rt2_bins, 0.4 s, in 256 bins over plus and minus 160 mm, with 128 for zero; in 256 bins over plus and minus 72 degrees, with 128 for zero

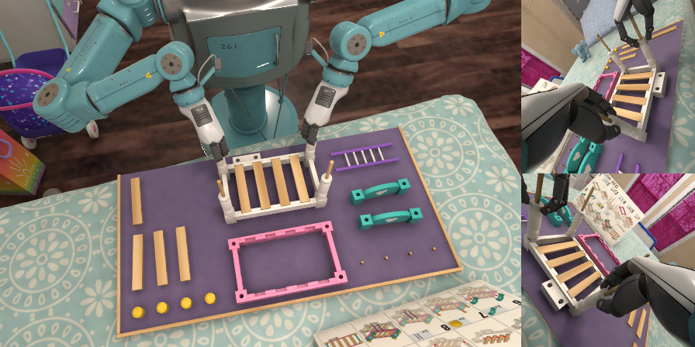R 476 -116 167, 0 0 -100, 97 26 0, 17, tips 14 31 124, 24 63 125, 6 63 125. L 476 119 166, 0 1 -100, -80 59 0, 17, tips 16 -31 124, 24 -63 126, 6 -63 126. Base. Camera 916 -65 876, -45 5 -89, 18 98 -3

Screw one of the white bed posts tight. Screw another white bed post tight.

0 127 129 128 128 129 64 250 128 128 128 128 128 128 128 128 128 129 128 128 128 128 64 249 128 128 128 128 129 127 128 129 128 128 128 128
